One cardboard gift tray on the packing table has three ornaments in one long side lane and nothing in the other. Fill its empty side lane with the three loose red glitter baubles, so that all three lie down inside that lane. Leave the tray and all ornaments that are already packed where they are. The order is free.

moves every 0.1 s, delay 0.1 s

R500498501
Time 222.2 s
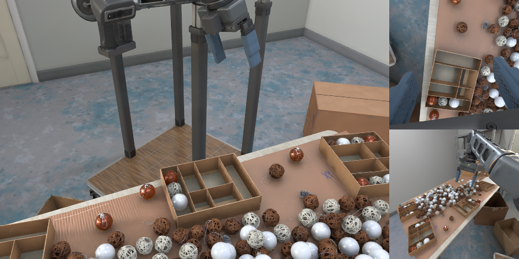C535 R524574424533594499564477427094e516550508

R499499501
R498502499500502500500
R497507495500506500500
R495513490500510499500e501516494
R493519485501513498500e500524489
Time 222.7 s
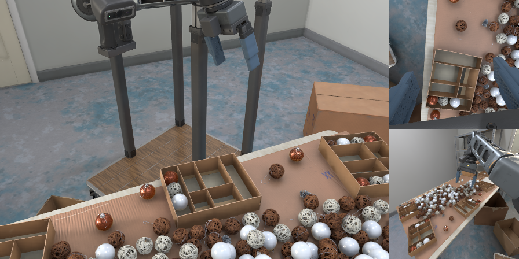C535 R523576423533594498561477424094e516551508

R490524481501517498500e499528487
R486528478501521498500
R482531475501523497500
R478535472501525496500
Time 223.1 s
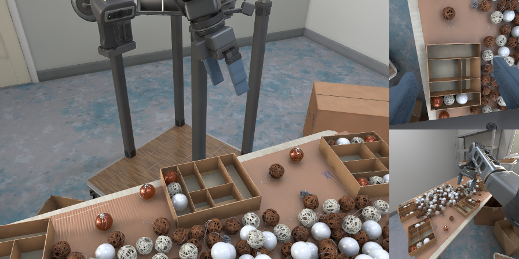C535 R519586414534593491539477411094e516562503

R472538471501528495500e489558477
R468538471500530495500e485568476
R463540470500530494500e482558480
R460537472500530492500e480550483
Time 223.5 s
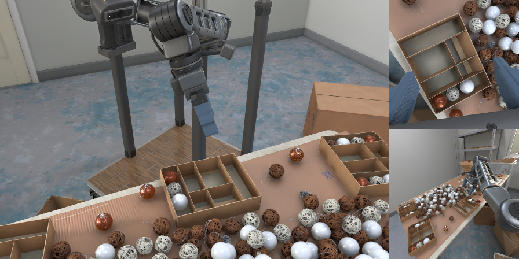C535 R507604401534591478498477403094e512582494

R455536474500531492500e477550484
R452533476499531491500e475549487
R451531479498529491500e473547489
R451528482498527490500e471545492
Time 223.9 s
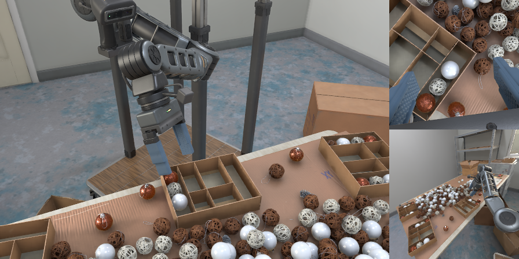C535 R488620389531587462451481415094e502604487

R452523486498525490500e470541494
R454520490498523491500e471537496
R457517492497521491500e472534499
R462513495497518491500e474530500
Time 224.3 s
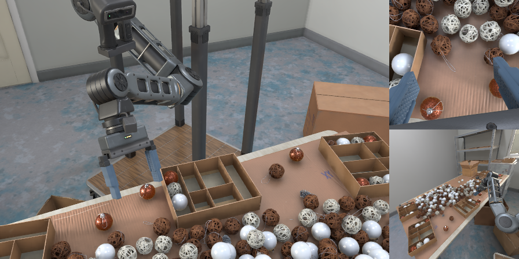C535 R467632382526582449421488440094e489622484

R467510497498515492500e477524500
R472508499498513494500e481519501
R479505500498510495500e485515502
R485503501499506497500e489510501
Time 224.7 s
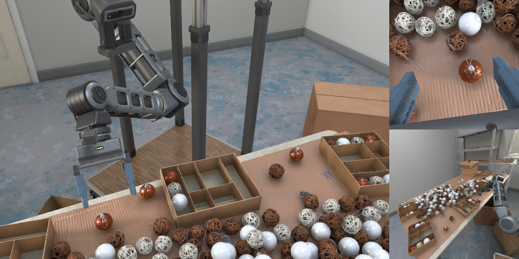C535 R453637380522577440408497462094e479633485

R492500501499503498500e494505500
R497499501e498502500
Re499501500
hold
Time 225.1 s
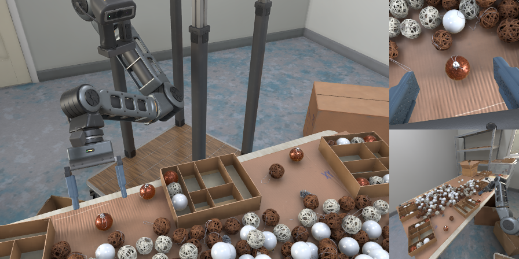C535 R448639380522575438405500468094e476636485

hold
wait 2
R501496502
hold
hold
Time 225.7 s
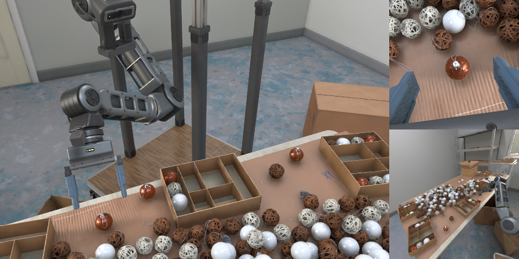C535 R448638380521575438405500467094e476636485

hold
R500506497500500500460
R501515492500500500460
R502521490500501500460
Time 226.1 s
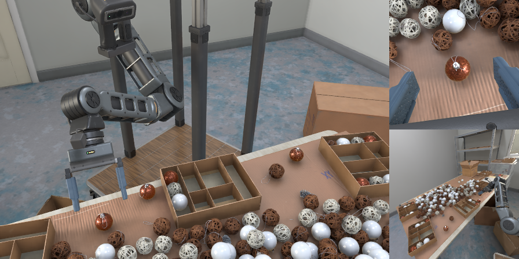C535 R449641379521575438405500467094e476636485

R503521490500501500460
R502516493500500500465
R501510496
R501504499
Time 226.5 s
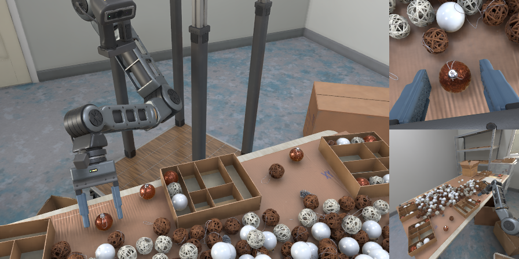C535 R450649374521576438405500468058e474638486

hold
R500498501
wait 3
R499498501500500500497
R499498500500500500496
hold
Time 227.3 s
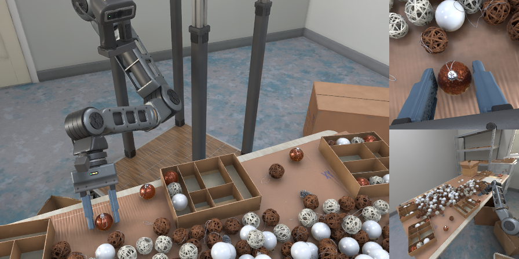C535 R450650374521576438405500468046e474638486

R500498501
R500498501499500500497
hold
R500498501500500500497
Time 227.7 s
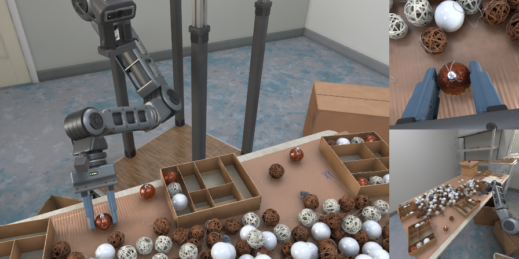C535 R450650374521575438405500468039e473638486

hold
hold
R501489502500498501500
R503479503500496503500
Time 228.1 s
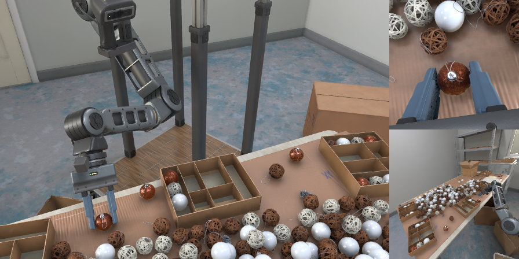C535 R450650374521576438405500468039e473638486

R506471504500492506500
R511466505499488508500
R518466507499486509500
R526469510500485510500
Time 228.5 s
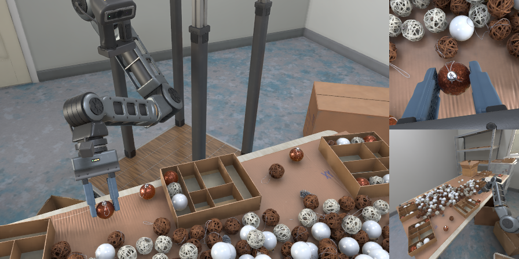C535 R452639375522577440410492457039e475635482

R532477513500484510500
R537485515499484510500
R539492516499484511500
R541496516499484511500
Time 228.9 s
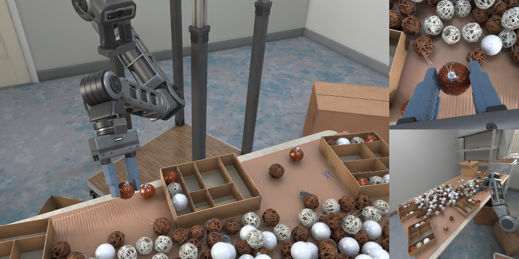C535 R466630380523580445425479438039e477633483

R540499516500484510500
R541499516500483510500
R540498516499484510500
R540498516499484510500
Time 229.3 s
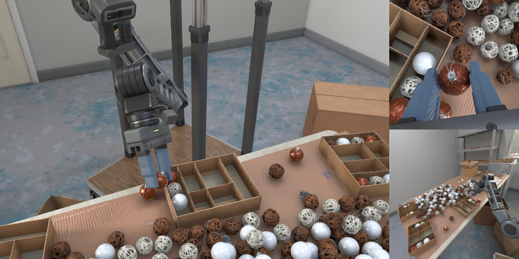C535 R484629387523584450447468422039e480634487

R540499517500484511500
R541499517500484511500
R541498516499484510500
R540498516499484510500
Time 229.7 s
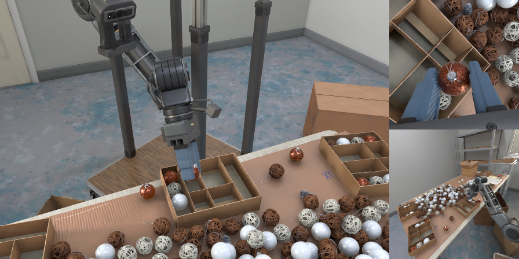C535 R502630393520587455473461412039e482634491

R539499516500484510500
R539501516500484510500
R535504515500484510500
R529506513499484510500
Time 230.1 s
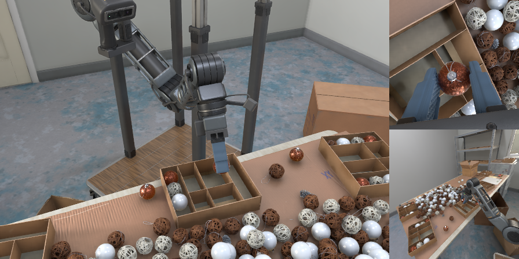C535 R519630400516590459502458409039e486631492

R520507509499486509500
R513507506500490506500
R506503503500495503500
hold
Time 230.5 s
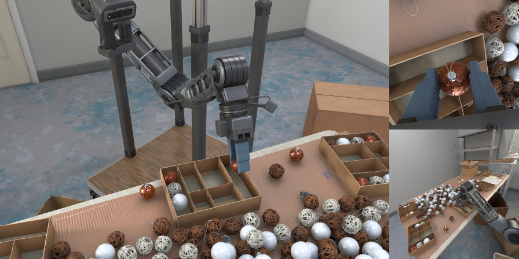C535 R529634404512591461526459412039e487631493

hold
hold
hold
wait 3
R503506492
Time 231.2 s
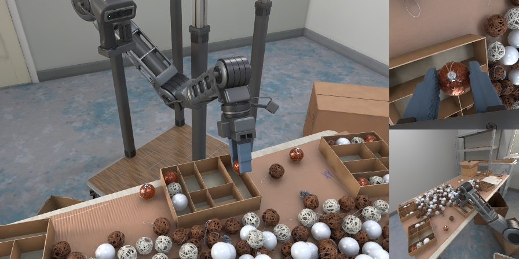C535 R529634404512591461527459413039e487631493

R506514484e501495494
R506519484e500497496
R505519489
R502518493
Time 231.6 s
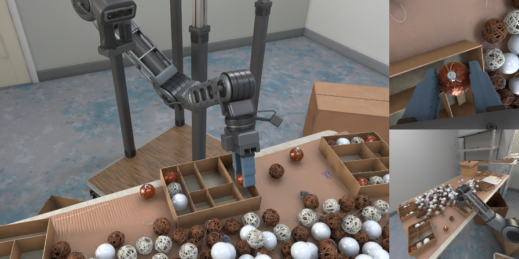C535 R532641398512592461527460413039e487629491

R502514495
R501510496
R501506497500499500506
hold
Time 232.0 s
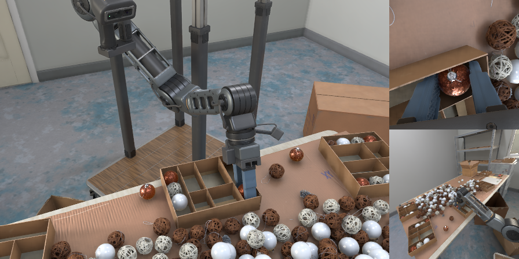C535 R532648395512592461527460413039e486630490

hold
hold
hold
hold
R499490505
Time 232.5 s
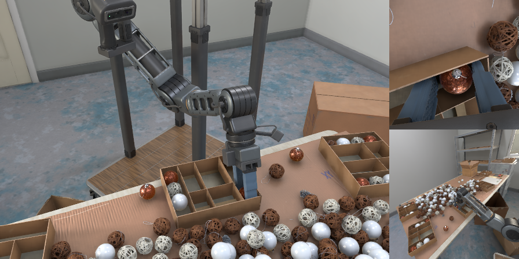C535 R533648395512592462528460413045e485630490

R498482508
R497473512
R497467514500501499515
R504469517501502497500
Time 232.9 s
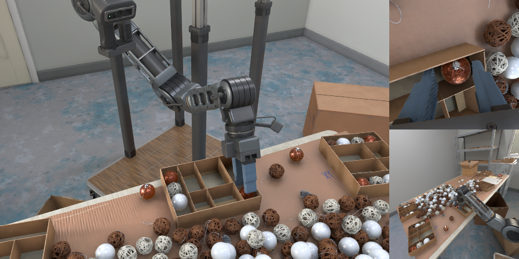C535 R532642398512592462528460413045e486630491

R513476519503504494500
R520483522505507490500
R524488526506509488500
R526492529506509487500
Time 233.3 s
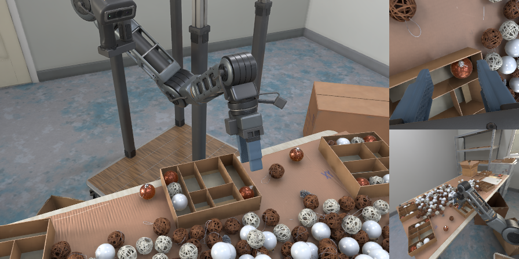C535 R536631406519592464518461410060e491627494

R526495529507509486500
R526497529507509486500e510500524
R526498529507509486500e508502524
R526497529506509486500e500508518
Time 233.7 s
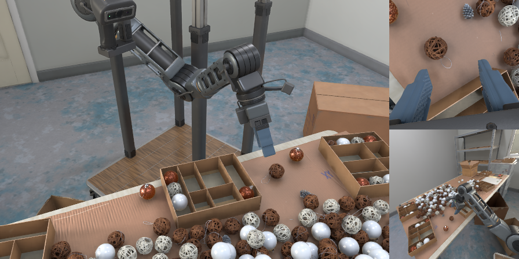C535 R548630418533590470498469405060e495627503

R525498528506509486500e493513512
R526501528507509486500e489516509
R527504526507509486500e487517508
R524508520507509486500e486517508
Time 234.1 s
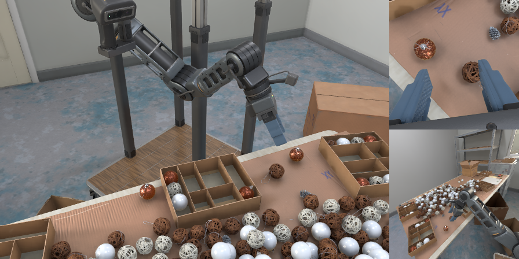C535 R559630430548584473479481404060e493632509

R520512514507509486500e488515511
R514513507505507488500
R509510503504505491500
R503505500502503495500
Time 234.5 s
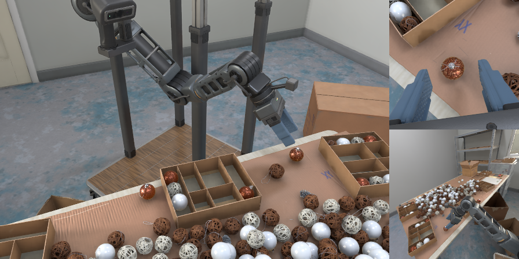C535 R568635436560576474465496406060e488638514

hold
hold
R500498501500500500500
R501500501500500500497
R504508500
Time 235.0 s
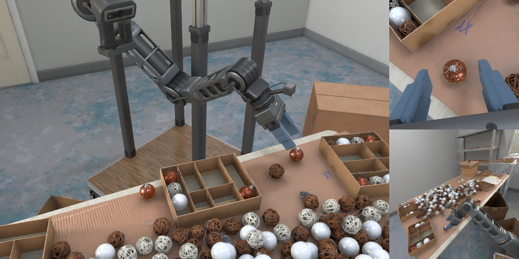C535 R569637436563573474462500407060e487639515

R507516499
R509522499500500500497
R510523499
R508518499500500500497
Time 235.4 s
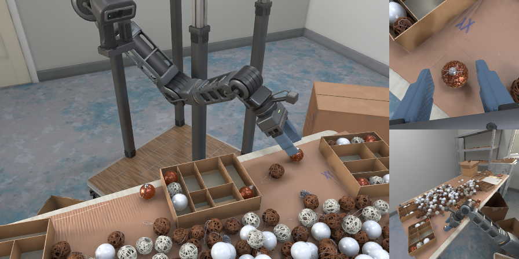C535 R572644435563574474462500407054e486640515

R505511499
R502505500500500500497
hold
R500498501500500500497
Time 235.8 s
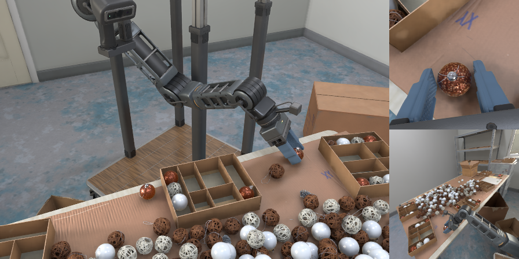C535 R575650435563574475462500407048e485641514

hold
R500498501500500500497
hold
R499498501500500500497
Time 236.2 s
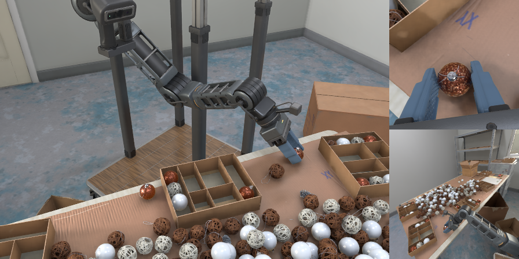C535 R575650435563574475462500407042e485641514

hold
R500498501500500500497
hold
hold
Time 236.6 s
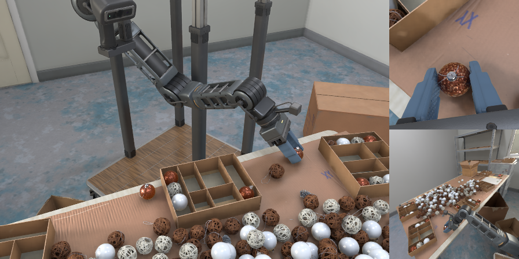C535 R575650435563574475462501407039e485641514

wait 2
R498489500499499502500
R497478499498498504500
R493469498497495507500
R488465496497492510500
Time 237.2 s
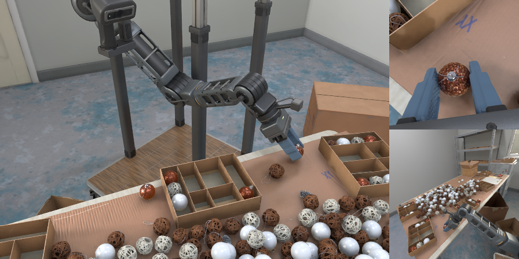C535 R574646434561575475464498407039e487639513

R480464492496490513500
R471469487495489515500
R464479484495489515500
R460488482496489515500
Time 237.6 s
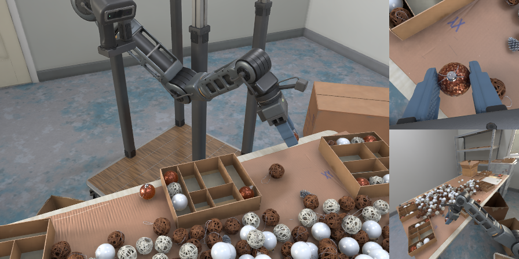C535 R565632430549584478479487403039e492631505

R459495481496489515500
R458498480495490515500
R458500480495490515500
R458501481495489515500e495499488
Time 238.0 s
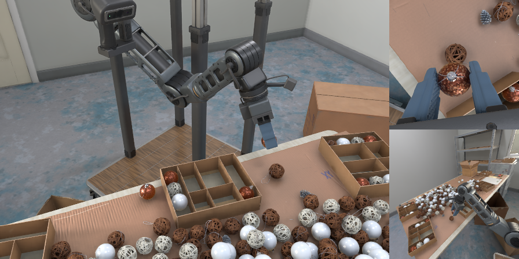C535 R547629422533592478498477403039e489629495

R462503483495489515500e503496499
R469505487496489514500e504496502
R478508491496491513500e499501500
R485508494496494510500
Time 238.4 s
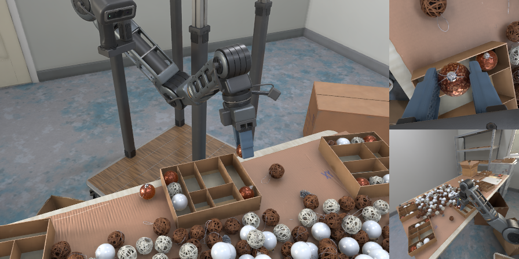C535 R531631414516596476520473406039e488629492

R492504497498497505500
hold
hold
hold
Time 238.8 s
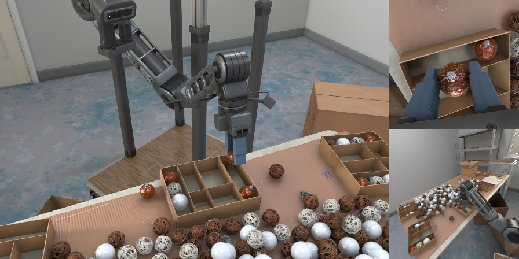C535 R527634412509596473528472408039e487630492

hold
R501498501
hold
R501498502
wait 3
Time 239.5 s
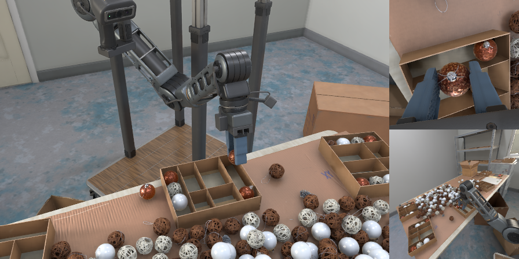C535 R527634412509596473528472408039e487630492

R501508497500498501500
R502518493
R502522493500499501500
R501520494
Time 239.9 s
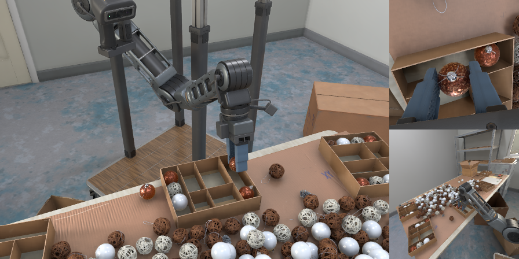C535 R528639410508596474530473409039e486631491

R501518495
R501514497
R501509499
R501506498
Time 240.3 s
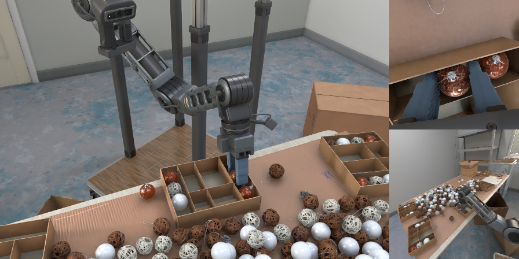C535 R529647407508596474530473409039e484633491

R502502495
R503499493500500500506
R502497495
hold
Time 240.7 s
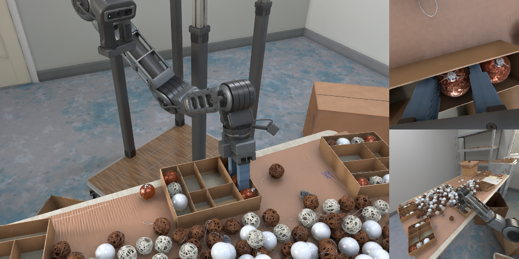C535 R530649405508596474530473409039e484632490

hold
hold
hold
hold
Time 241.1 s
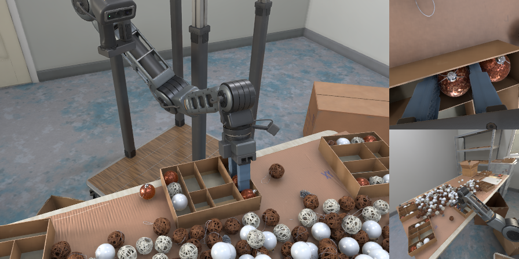C535 R529649404508596474530473409040e484632490

hold
hold
hold
R500491503
R499482506
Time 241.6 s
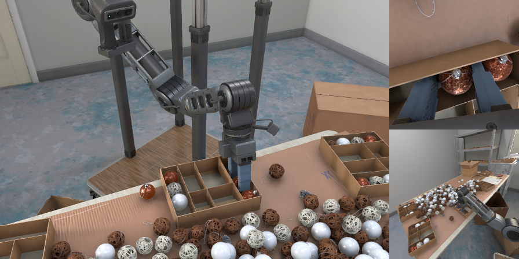C535 R529648405508596474530473409045e484632490

R498472508
R495467509500500499508
R486468505501502497500
R475473500502504494500e507494501
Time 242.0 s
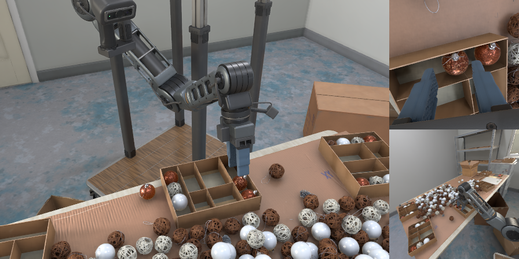C535 R528637408509596474530472409045e486630489

R464481497503506490500e513492509
R458489498505508488500e517489513
R455494497505510487500e517486510
R455496497505510487500e517482505
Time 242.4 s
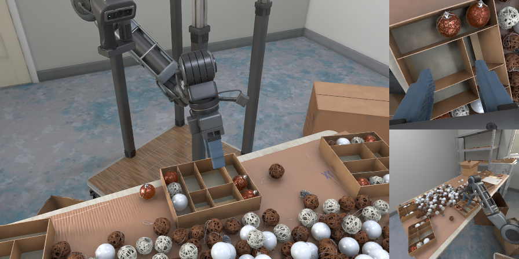C535 R511630406522595478516474405053e490626492

R454497497505509487500e516477499
R454498497505509487500e516471493
R454498497505510487500e515465487
R455497496505510487500e512461480
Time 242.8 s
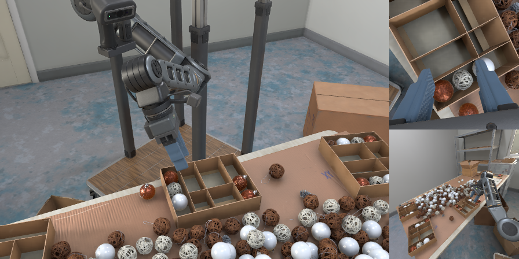C535 R491630404539590481497480402053e497617492

R455498496505509487500e507457472
R455500496505509487500e501456467
R463506496505509487500e495460467
R473512496504509487500e492465471
